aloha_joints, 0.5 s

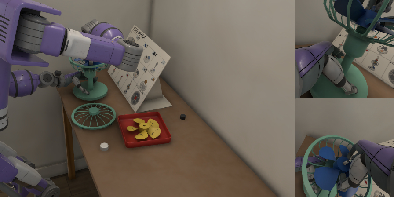R joints 92 28 -85 109 47 -61 40, 467 48 171, 0 0 -100, 70 71 0, 28, tips 16 17 107, 17 76 109, 6 45 63, -10 43 57. L joints 6 1 -9 99 37 -12 22, 461 51 41, 51 -71 -50, -86 -48 -19, 96, tips 18 7 123, 21 -106 124, 4 -106 125, -12 -107 122. Torso joints 452. Base. Camera -382 -994 822, 66 53 -53, 66 -75 7
[0.113, 0.010, -0.157, 1.736, 0.645, -0.201, 0.375, 1.00, 0.018, 0.007, 0.123, 0.021, -0.106, 0.124, 0.004, -0.106, 0.125, -0.012, -0.107, 0.122, 1.601, 0.495, -1.492, 1.898, 0.827, -1.056, 0.703, 0.30, 0.016, 0.017, 0.107, 0.017, 0.076, 0.109, 0.006, 0.045, 0.063, -0.010, 0.043, 0.057, 0.452, 0.000, 0.000, 0.000]

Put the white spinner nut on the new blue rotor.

[0.115, 0.014, -0.161, 1.725, 0.646, -0.197, 0.373, 1.00, 0.010, 0.007, 0.122, 0.021, -0.106, 0.124, 0.004, -0.106, 0.125, -0.015, -0.105, 0.122, 1.602, 0.494, -1.491, 1.896, 0.828, -1.056, 0.701, 0.36, 0.015, 0.013, 0.110, 0.015, 0.081, 0.110, 0.006, 0.044, 0.074, -0.010, 0.040, 0.065, 0.452, 0.000, 0.000, 0.000]
